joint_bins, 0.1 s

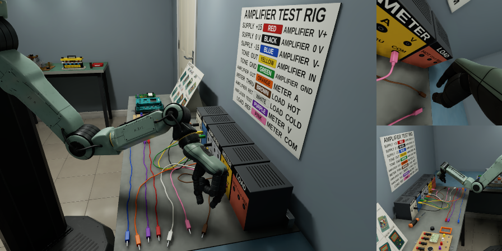R joints -21 31 86 -33 -81 6, 750 128 95, 10 -43 -90, 99 3 10, 8, tips 19 37 149, 21 75 150, 8 53 89, -14 48 80. Torso joints 571. Base. Camera 944 -334 576, -44 78 -44, 87 49 1

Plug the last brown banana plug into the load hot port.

127 125 123 120 138 123 16 128 128 128 128 128 128 128 128 128 128 128 128 128 128 128 128
